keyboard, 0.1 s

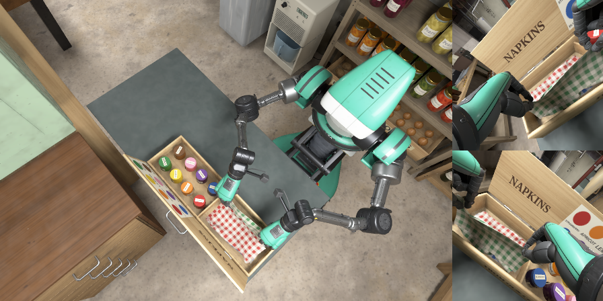R 67 1126 237, 5 99 -15, -58 -9 -81, 0, tips 15 43 125, 16 57 125, 7 45 62, -10 43 56, -22 42 51. L 193 1128 106, -8 100 -5, 80 9 59, 0, tips 12 -36 124, 18 -48 125, 6 -45 63, -10 -43 56, -22 -42 51. Base. Camera 1264, 4 93 37, 100 -5 0

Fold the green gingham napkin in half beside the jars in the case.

R> a3 r3 s3 e1 L> a2 r1 s1
